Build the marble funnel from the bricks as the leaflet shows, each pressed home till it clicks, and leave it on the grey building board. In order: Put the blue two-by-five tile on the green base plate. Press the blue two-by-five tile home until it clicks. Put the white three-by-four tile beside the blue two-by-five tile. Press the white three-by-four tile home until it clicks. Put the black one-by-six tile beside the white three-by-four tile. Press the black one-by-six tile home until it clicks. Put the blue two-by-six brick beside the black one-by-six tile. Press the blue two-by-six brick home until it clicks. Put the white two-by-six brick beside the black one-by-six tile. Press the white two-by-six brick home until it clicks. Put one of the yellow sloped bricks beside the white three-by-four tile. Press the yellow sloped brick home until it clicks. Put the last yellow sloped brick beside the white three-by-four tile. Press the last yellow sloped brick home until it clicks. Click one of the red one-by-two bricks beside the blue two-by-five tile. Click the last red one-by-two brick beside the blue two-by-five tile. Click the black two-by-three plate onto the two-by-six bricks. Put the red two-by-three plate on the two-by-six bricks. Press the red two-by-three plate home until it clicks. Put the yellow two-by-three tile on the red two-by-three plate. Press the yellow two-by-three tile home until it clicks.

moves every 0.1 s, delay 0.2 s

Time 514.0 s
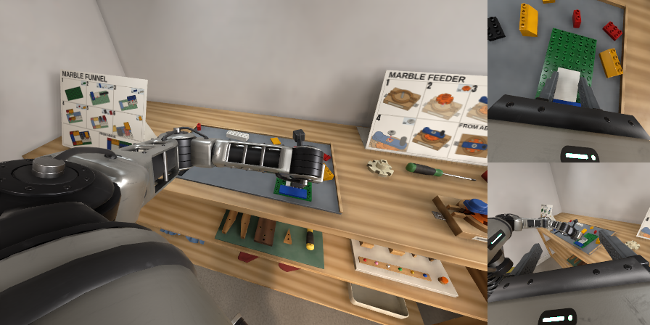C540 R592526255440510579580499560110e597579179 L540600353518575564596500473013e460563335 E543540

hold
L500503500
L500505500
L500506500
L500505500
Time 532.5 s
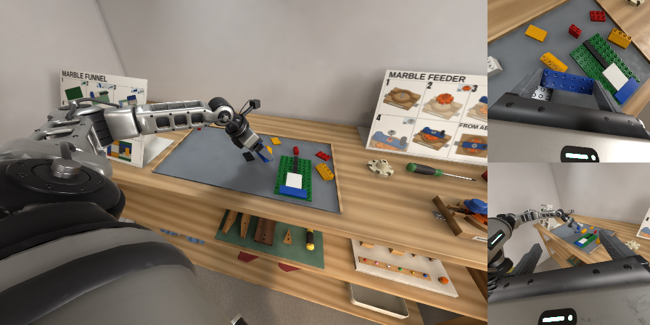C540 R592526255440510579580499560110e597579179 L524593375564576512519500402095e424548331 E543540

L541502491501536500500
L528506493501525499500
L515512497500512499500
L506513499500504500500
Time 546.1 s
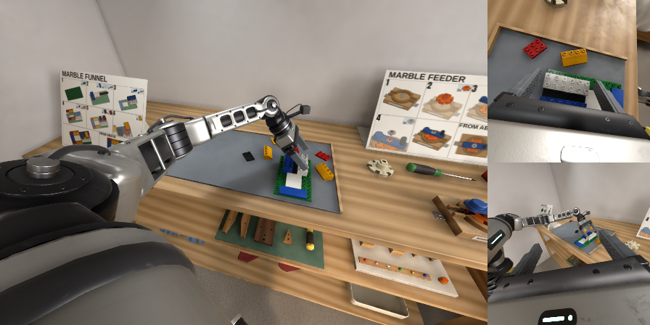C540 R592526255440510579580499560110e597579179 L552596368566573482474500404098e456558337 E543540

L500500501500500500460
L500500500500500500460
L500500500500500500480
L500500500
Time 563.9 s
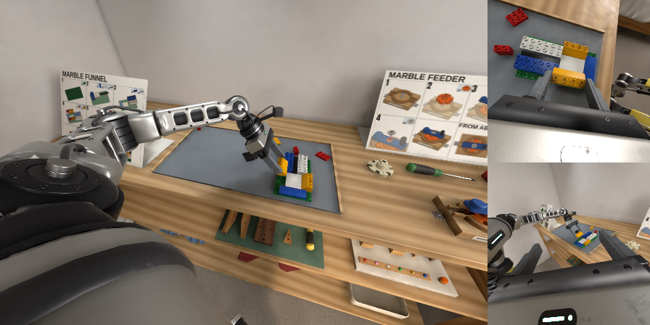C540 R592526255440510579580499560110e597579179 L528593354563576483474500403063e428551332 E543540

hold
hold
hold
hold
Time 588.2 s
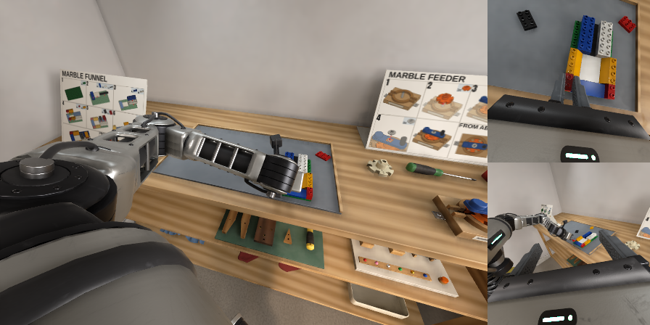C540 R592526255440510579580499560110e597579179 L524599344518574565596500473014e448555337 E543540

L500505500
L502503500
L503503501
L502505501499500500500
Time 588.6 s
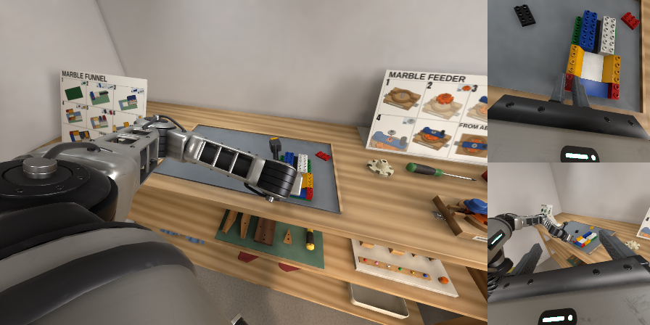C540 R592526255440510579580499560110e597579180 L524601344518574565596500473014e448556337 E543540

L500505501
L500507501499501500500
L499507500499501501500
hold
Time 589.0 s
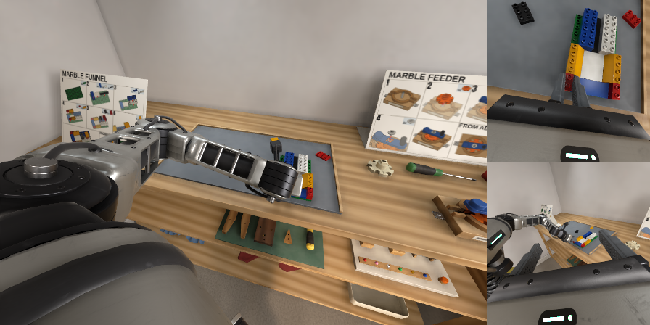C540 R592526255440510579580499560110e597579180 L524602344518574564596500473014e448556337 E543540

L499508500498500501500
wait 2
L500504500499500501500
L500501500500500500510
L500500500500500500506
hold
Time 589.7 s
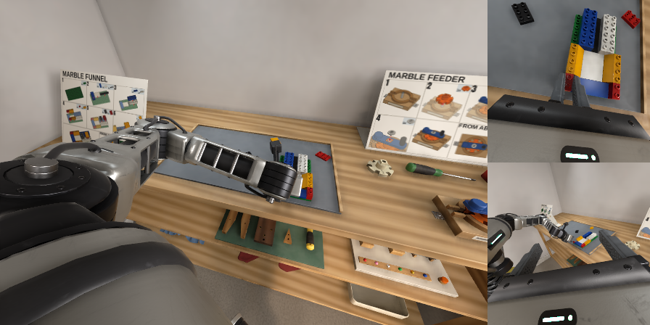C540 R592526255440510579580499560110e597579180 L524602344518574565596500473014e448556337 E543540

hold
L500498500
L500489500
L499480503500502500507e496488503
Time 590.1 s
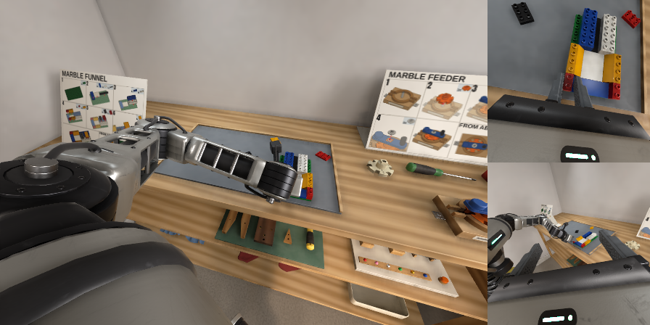C540 R592526255440510579580499560110e597579179 L524602344518574565596500473020e448556337 E543540

L494480515500509500500e477480501
L488485529499518500512e453473495
L481493542499526501500
L477498548499531501511
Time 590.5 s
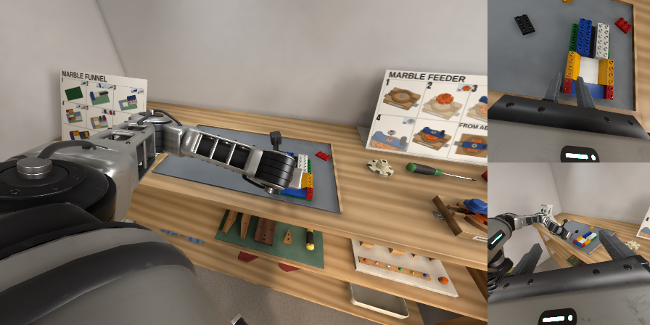C540 R592526255440510579580499560110e597579179 L522594350526575561592500460040e438548337 E543540

L478500545499530500500
L481499539500526499500
L483499536500524500509
L484499533500522500500
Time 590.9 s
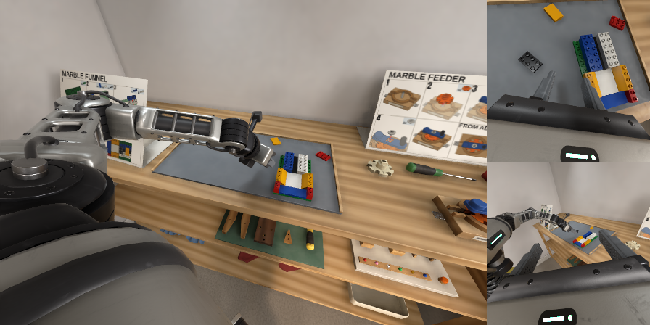C540 R592526255440510579580499560110e597579179 L514594367546576546570500429051e417539329 E543540

L485499531500520500500
L486501527500518500500
L491506519500513500500
L494510510500508500500
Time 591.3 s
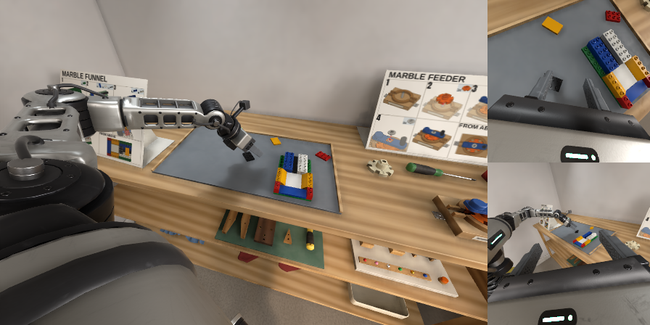C540 R592526255440510579580499560110e597579179 L507593381558576530546500411060e415537327 E543540

L498510504500504500503
L499507501
L500505499
hold
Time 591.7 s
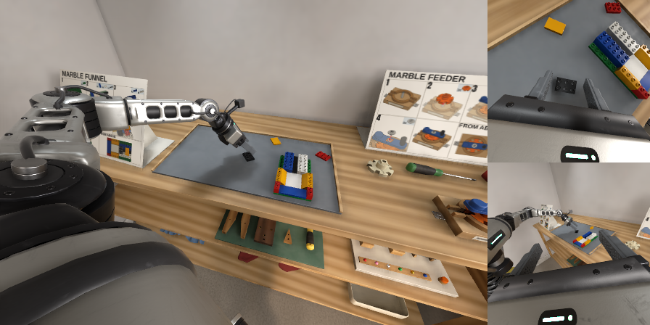C540 R592526255440510579580499560110e597579179 L505597385561576523536500407063e417538328 E543540

hold
hold
L499508500
L499516499
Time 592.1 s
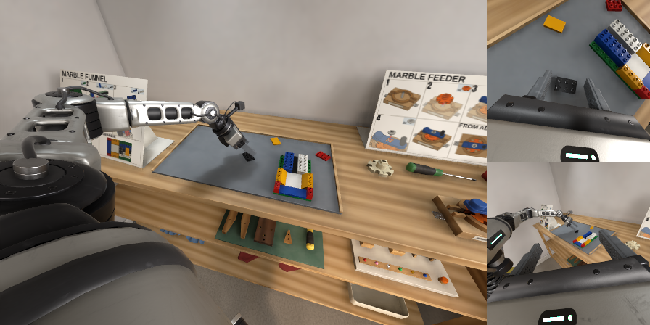C540 R592526255440510579580499560110e597579179 L505598385561576523536500407063e417539328 E543540

L500518499
L500514499
L500508500
L500503500
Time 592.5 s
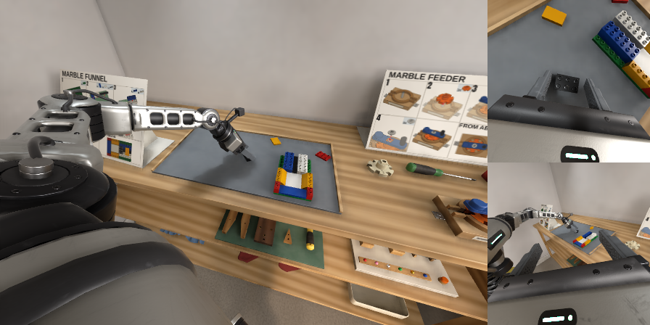C540 R592526255440510579580499560110e597579179 L505604385561576523536500407063e418540329 E543540

hold
L500500500501500500474
hold
L500500500500500500500
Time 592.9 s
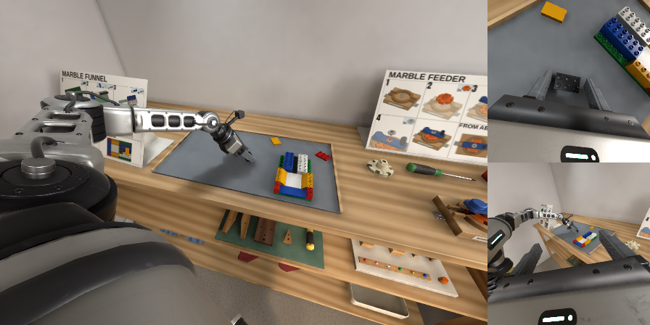C540 R592526255440510579580499560110e597579179 L505605385561575524536500407049e418540329 E543540

hold
hold
hold
L500489500
L501477499500499500500
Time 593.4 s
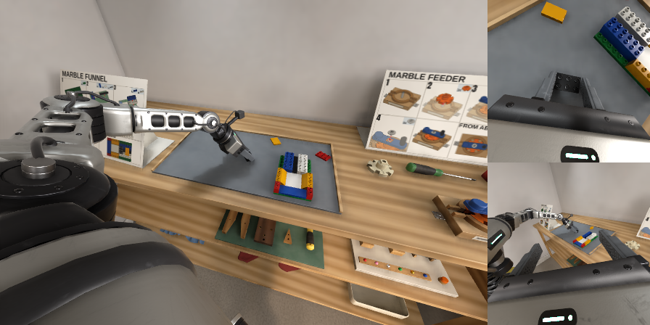C540 R592526255440510579580499560110e597579179 L505605385561575524536500407047e418540329 E543540

L507470497500495500500
L514472493500491500500
L522483489500485501500
L527494486500481500500
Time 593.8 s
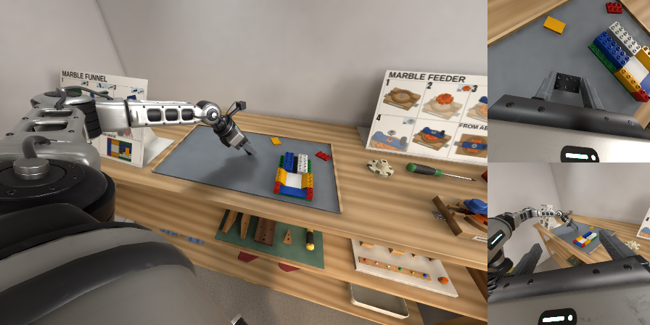C540 R592526255440510579580499560110e597579179 L508594383559575528542500409047e417538328 E543540

L530500485500479500500
L534501483500476500500
L540500480500472500500
L542499477500469499500e559516520
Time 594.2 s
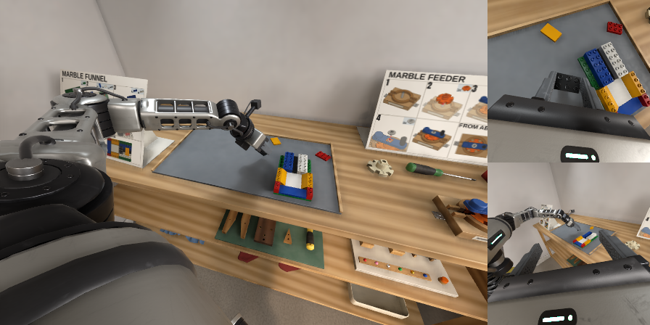C540 R592526255440510579580499560110e597579179 L520593377547576544568501426047e426541333 E543540

L542499476500468499500
L538499478501471499500
L527502484501479500500
L515505490500487500500
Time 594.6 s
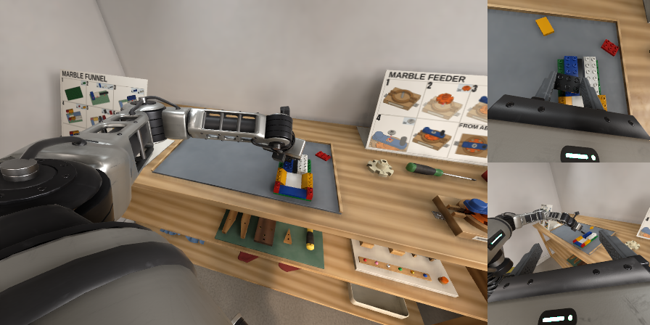C540 R592526255440510579580499560110e597579179 L540593366522575562594500466047e453549340 E543540

L506507496
L502507499
L500504500
hold
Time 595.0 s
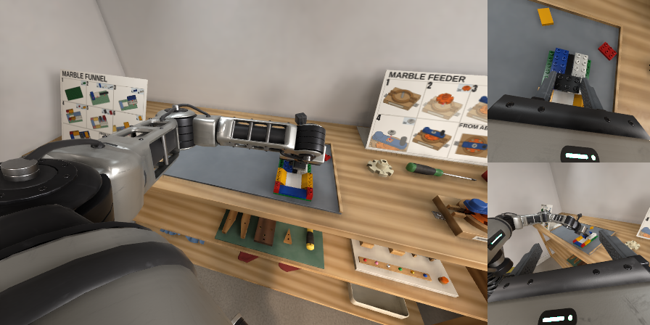C540 R592526255440510579580499560110e597579179 L542595364517575563596500474047e461551339 E543540

hold
L500501500
hold
hold
hold
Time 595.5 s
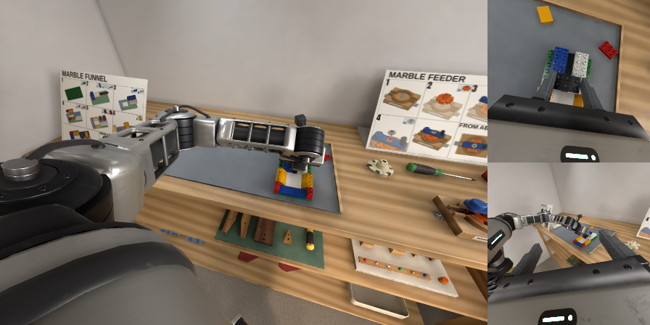C540 R592526255440510579580499560110e597579179 L542595364517575563596500473047e461552339 E543540

L500502501
L500504501
L500505501
L500504500
L500504500
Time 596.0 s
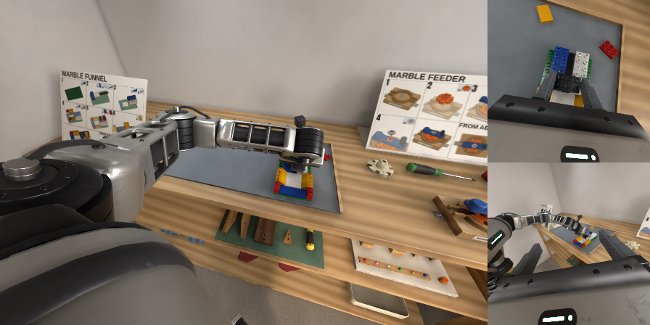C540 R592526255440510579580499560110e597579179 L542597364518575563596500473047e461552339 E543540

L500504500
L500503499
L499503498
L500503498500500501500
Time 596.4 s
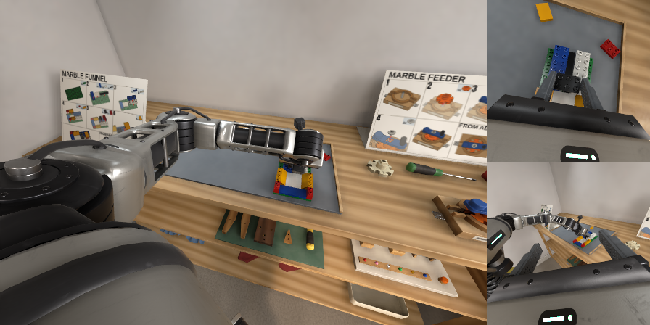C540 R592526255440510579580499560110e597579179 L542598365518575564596500474047e461553339 E543540

L501502500
L502502501
L501502502
L500502502
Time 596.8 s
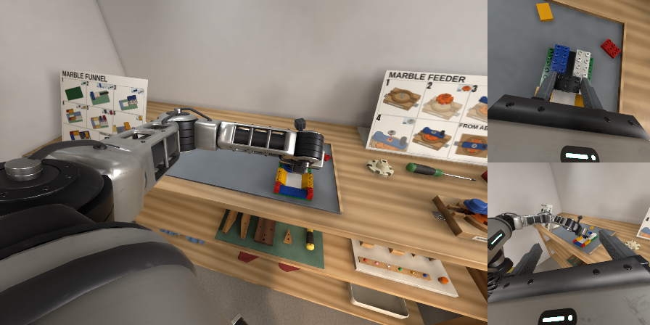C540 R592526255440510579580499560110e597579180 L543598364517575564596501474047e462553339 E543540

L498502502
L498502501
L498503500
hold
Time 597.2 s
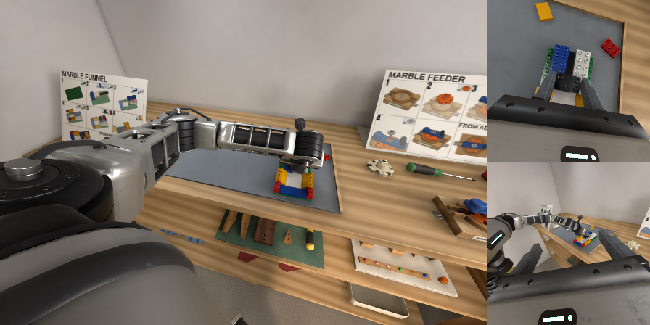C540 R592526255440510579580499560110e597579179 L542598364518575564596500473047e461553339 E543540

L499503500
L499505500
L499508500499500501500
L498510500498500502500
L498512500
L498510500
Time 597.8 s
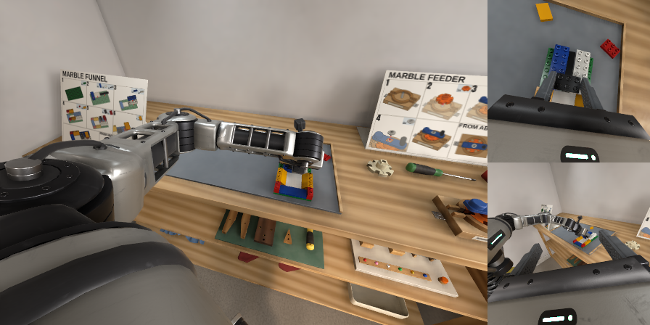C540 R592526255440510579580499560110e597579180 L543598365518575564596500473047e462553339 E543540

hold
hold
L499505500499500501500
L500500500500500500510
L500499500500500500506
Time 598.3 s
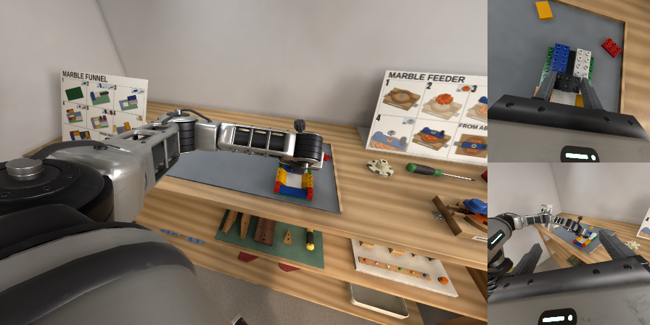C540 R592526255440510579580499560110e597579179 L543599364517575564596500473047e462553339 E543540

hold
hold
L500498500
L501490501
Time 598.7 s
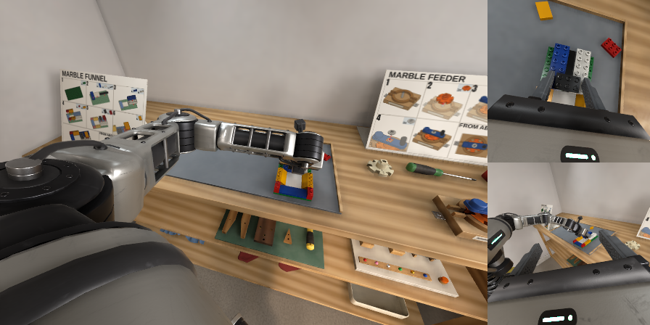C540 R592526255440510579580499560110e597579179 L542598364517575564596500473053e462553339 E543540

L504482503500502500500
L518483512500509500500
L533490522500518500500
L545495530501524499500
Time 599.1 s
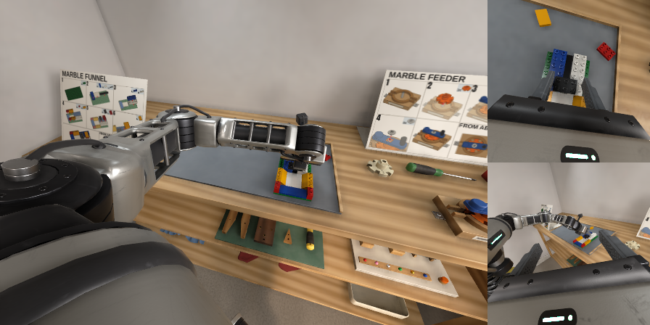C540 R592526255440510579580499560110e597579179 L546593367521575563595500468053e463551339 E543540

L551498533501527499500e521494499
L550499532501526499500e526493498
L544500528501524498500
L532501520501518498500
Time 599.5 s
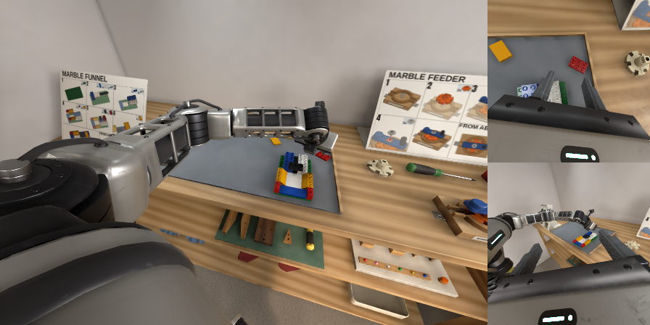C540 R592526255440510579580499560110e597579179 L568592381545574550574500433053e472548339 E543540

L520503513501511499500
L509505506
L503507502501502500500
hold
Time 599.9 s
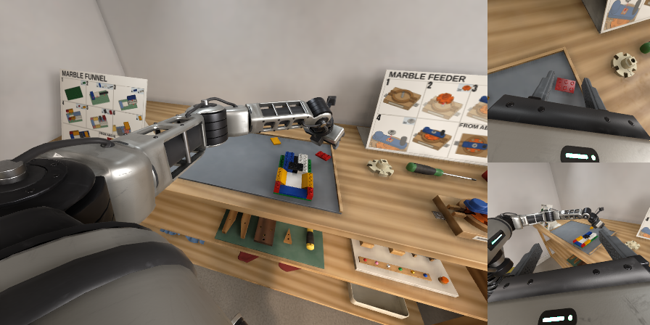C540 R592526255440510579580499560110e597579179 L575593386552574544564500423053e479548337 E543540

L500503499
hold
hold
hold
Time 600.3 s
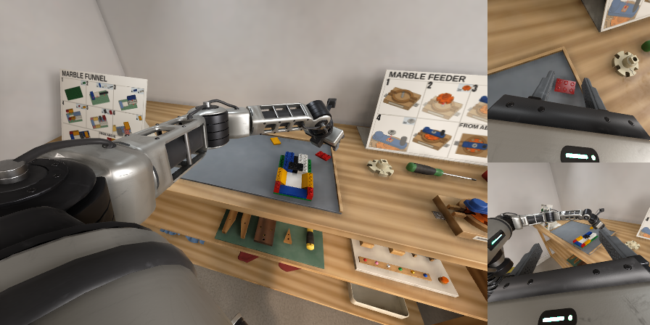C540 R592526255440510579580499560110e597579179 L576594386552573544564501423053e479549337 E543540

L499508500
L499516499
L499519498
L500517499500499499500
L500515500
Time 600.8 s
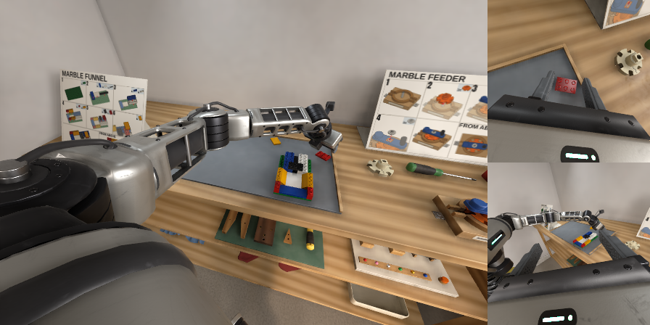C540 R592526255440510579580499560110e597579179 L575598386552573544564501423053e479551336 E543540

L500513499
L500507499
hold
hold
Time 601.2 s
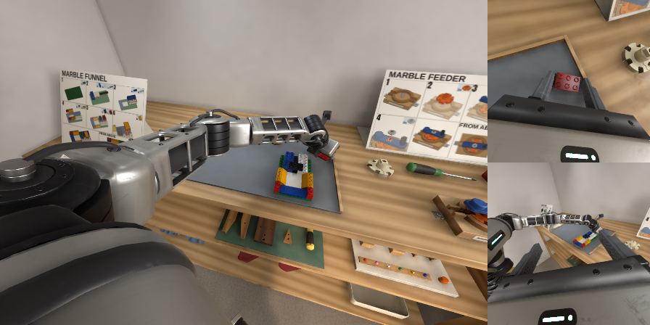C540 R592526255440510579580499560110e597579179 L575604385552573544564500423053e480553336 E543540

L500501500499500500484
hold
hold
hold
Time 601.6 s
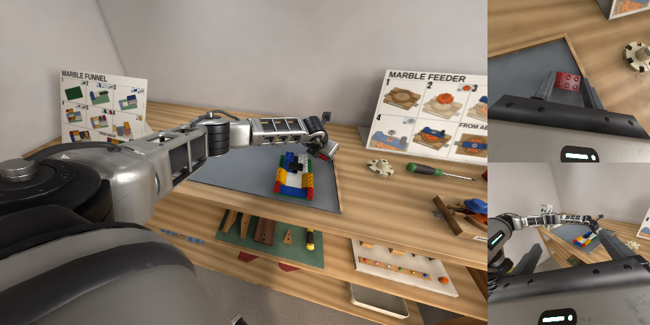C540 R592526255440510579580499560110e597579179 L575605385553573543564499423047e480553336 E543540

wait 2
L500488501
L499476500
L495468499500498500500
L488468496500493501500
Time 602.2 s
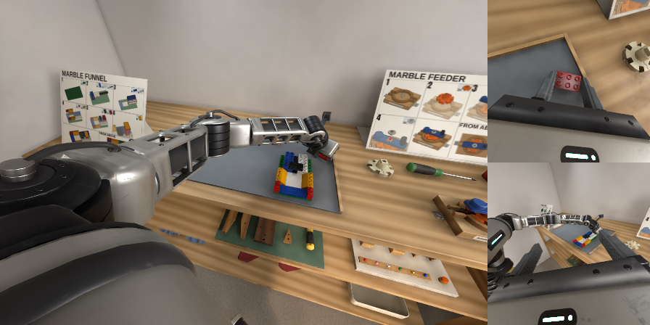C540 R592526255440510579580499560110e597579179 L575600386553573544564499423047e479551336 E543540

L469478490500482501500
L451492484500471500500
L444499482500467500500
L448501482500469500500
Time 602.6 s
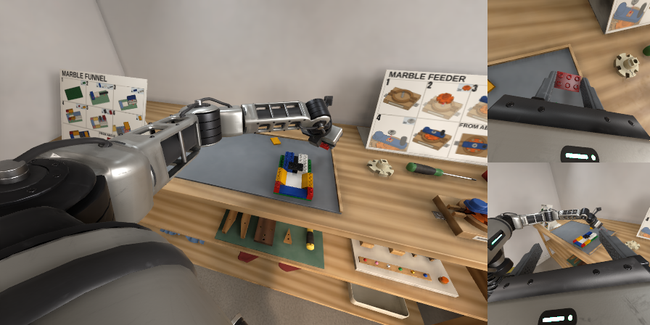C540 R592526255440510579580499560110e597579179 L563590381540573555581500442047e469548339 E543540

L462505487500477500500e489500501
L477509492500486501500e495501500
L490510496
L497508498499498500500
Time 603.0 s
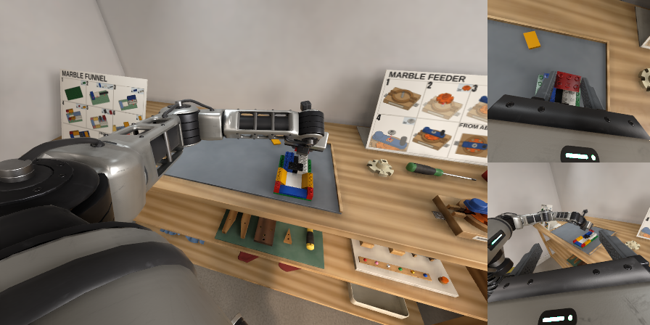C540 R592526255440510579580499560110e597579179 L546592376519573566596500472047e463549340 E543540

L500505500
L500502501500500500500
L500501500
hold
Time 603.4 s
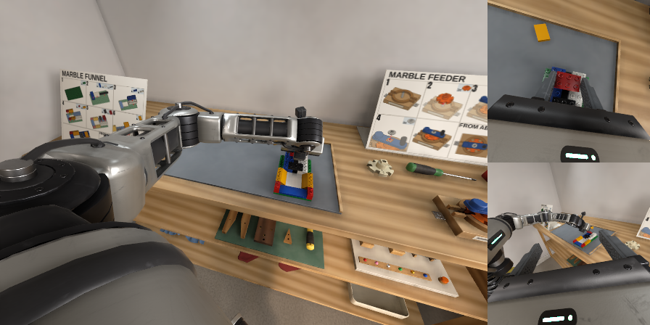C540 R592526255440510579580499560110e597579179 L545594375518573566597500474047e463550339 E543540

hold
L500503500
L500506500500501500500
L501507500
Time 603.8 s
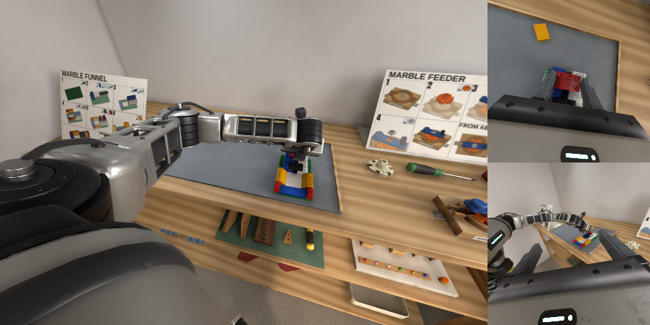C540 R592526255440510579580499560110e597579179 L545595375518573566597500474047e463550339 E543540

L500505500
L500504499
L500504499
L500503499
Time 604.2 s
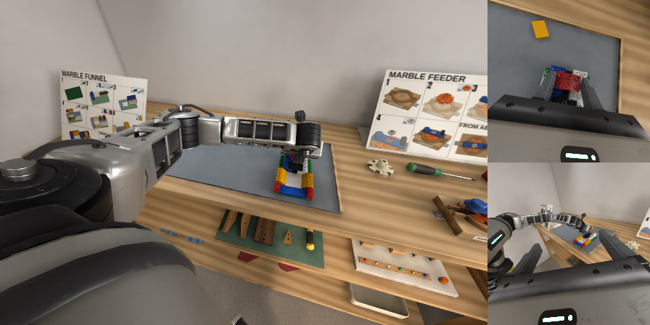C540 R592526255440510579580499560110e597579179 L545597375519573566596500473047e463551339 E543540

L500502499
hold
L501502500
L501502501
L501501502
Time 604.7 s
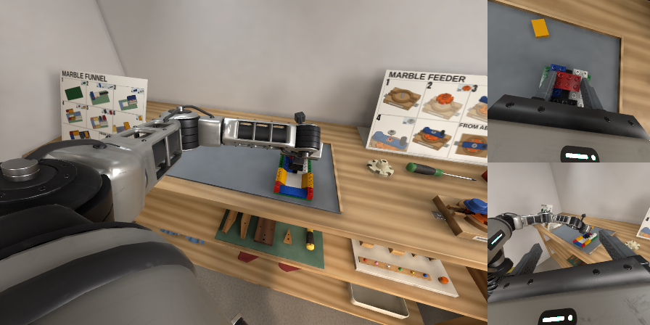C540 R592526255440510579580499560110e597579179 L545598375519573566596499473047e463552339 E543540

L499501502
L498501502
L498501500
L498501499
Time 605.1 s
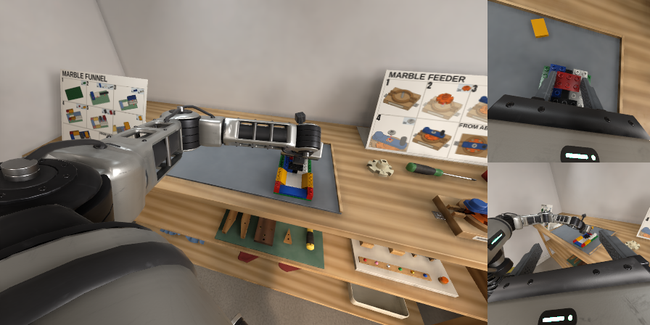C540 R592526255440510579580499560110e597579179 L545598375519573566596500473047e463552339 E543540

L499500499
L500500500500500501510
L501500500500500501506
hold
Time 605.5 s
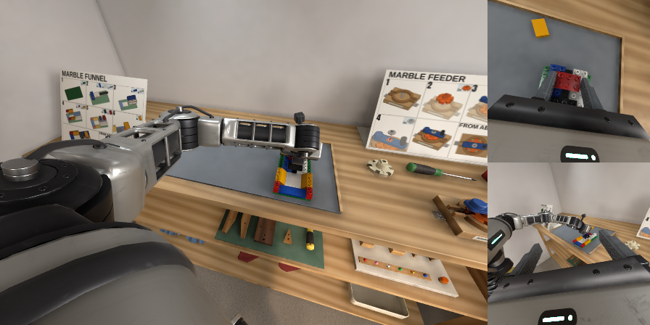C540 R592526255440510579580499560110e597579179 L545598375519573566596500473047e463552339 E543540

hold
L500498500
L500493500
L500489501
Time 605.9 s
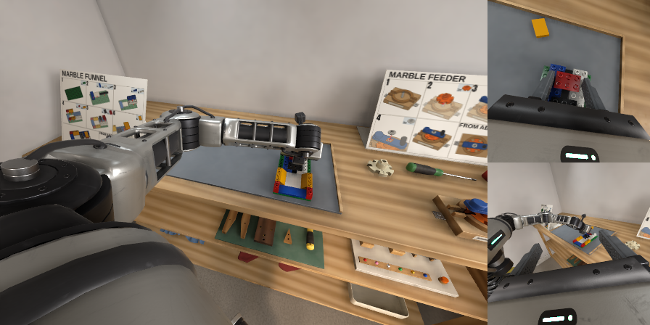C540 R592526255440510579580499560110e597579179 L545598375518573566596500473053e463552339 E543540

L501490501
L501494502
hold
hold
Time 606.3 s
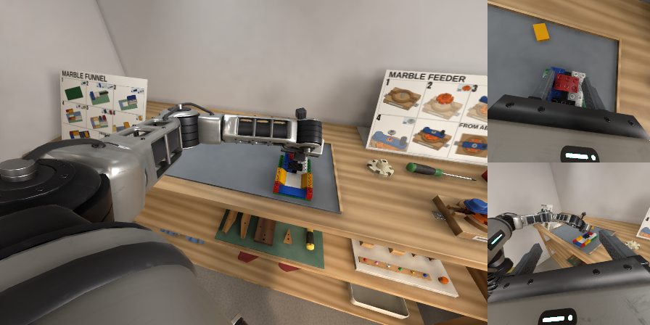C540 R592526255440510579580499560110e597579179 L545594375518573566596500473053e463550339 E543540

L500500500500500500460
L500500500500500500460
L500500500500500500460
L500500500500500500485
